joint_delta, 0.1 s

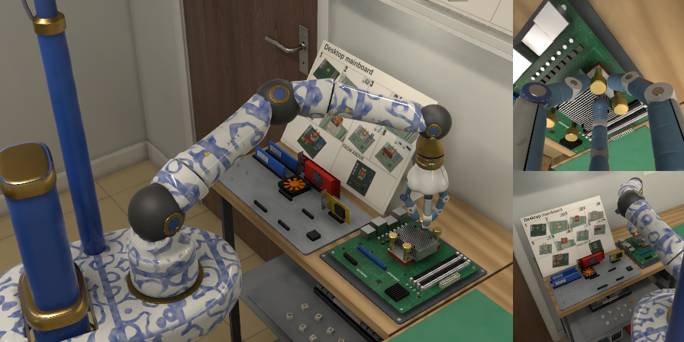R joints -24 65 -61 64 54 77 27, 653 -32 75, 0 0 -100, 56 -83 0, 24, tips 0 -19 147, 17 10 147, -18 13 147. Torso joints 538. Base. Camera -156 -1246 1212, 27 77 -57, 94 -35 -4

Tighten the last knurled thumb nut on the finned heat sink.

R510485532501471485250499t500500500i500500500m500500500
